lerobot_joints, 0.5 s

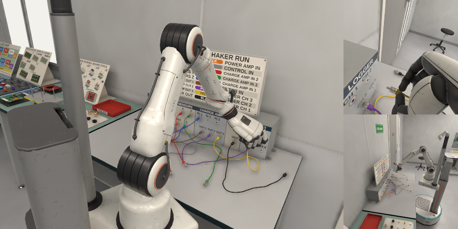R joints -23 23 111 -77 55 132, 673 97 115, 37 9 -93, 31 -95 3, 0, tips 25 53 154, 26 80 156, 9 64 88, -15 61 79, -31 60 71. Torso joints 501. Base. Camera -214 -496 705, 54 74 -41, 82 -58 3
{"j1.pos": -23.0, "j2.pos": 23.0, "j3.pos": 111.1, "j4.pos": -76.8, "j5.pos": 55.2, "j6.pos": 132.3, "grip.pos": 0, "thumb_x.pos": 24.7, "thumb_y.pos": 53.1, "thumb_z.pos": 154.3, "index_x.pos": 25.8, "index_y.pos": 80.4, "index_z.pos": 156.4, "middle_x.pos": 9.3, "middle_y.pos": 64.3, "middle_z.pos": 88.4, "ring_x.pos": -14.8, "ring_y.pos": 61.4, "ring_z.pos": 78.7, "little_x.pos": -31.5, "little_y.pos": 59.6, "little_z.pos": 71.3, "t1.pos": 501.5, "forward.pos": 0.0, "left.pos": 0.0, "turn_left.pos": 0.0}

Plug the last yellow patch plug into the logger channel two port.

{"j1.pos": -22.7, "j2.pos": 29.6, "j3.pos": 99.0, "j4.pos": -71.4, "j5.pos": 60.9, "j6.pos": 119.2, "grip.pos": 0, "thumb_x.pos": 25.7, "thumb_y.pos": 63.1, "thumb_z.pos": 149.7, "index_x.pos": 27.9, "index_y.pos": 69.4, "index_z.pos": 149.9, "middle_x.pos": 9.3, "middle_y.pos": 64.3, "middle_z.pos": 89.4, "ring_x.pos": -14.4, "ring_y.pos": 61.1, "ring_z.pos": 78.8, "little_x.pos": -30.8, "little_y.pos": 59.4, "little_z.pos": 71.7, "t1.pos": 501.5, "forward.pos": 0.1, "left.pos": 0.0, "turn_left.pos": 0.0}
